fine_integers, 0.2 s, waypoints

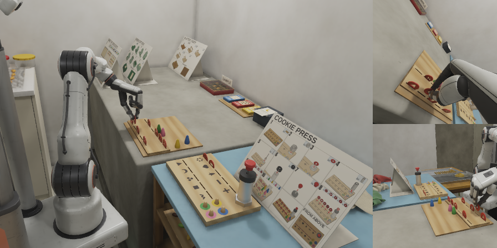R 505 374 902, -3 -34 -94, 93 -34 10, 0, tips 22 57 176, 23 76 178, 9 63 90, -14 59 81, -31 59 73. Base. Camera -196 -792 1520, 60 67 -44, 76 -65 6
50526,37371,90162,23510,16130,-3217,0,2160,5662,17643,2345,7576,17837,898,6274,9029,-1387,5879,8092,-3088,5940,7303,0,0,0

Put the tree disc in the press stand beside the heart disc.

50632,35963,92159,23519,15974,-3230,0,2248,6648,17332,2550,6574,17525,898,6417,8927,-1475,6011,8041,-3046,5944,7260,0,0,0
